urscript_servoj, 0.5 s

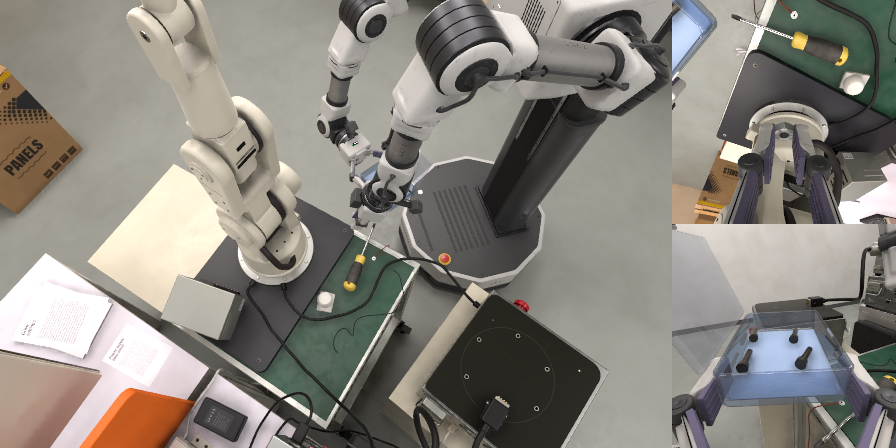R joints 78 -16 63 83 -88 15, 444 106 172, -37 93 -1, 93 37 0, 87. L joints 123 4 116 -39 11 16, 535 238 235, 27 -14 -95, 33 94 -5, 15. Torso joints 785. Camera 645 680 1174, -5 -43 -90, -97 23 -5
servoj([1.3590, -0.2813, 1.0964, 1.4523, -1.5356, 0.2702]) # right
rq_move(23) # right
servoj([2.1394, 0.0739, 2.0184, -0.6781, 0.1956, 0.2843]) # left
rq_move(214) # left
set_torso([0.785])

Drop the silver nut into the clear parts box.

rq_move(69) # right
servoj([2.1975, -0.0732, 2.1837, -0.7898, 0.3563, 0.1481]) # left
rq_move(255) # left
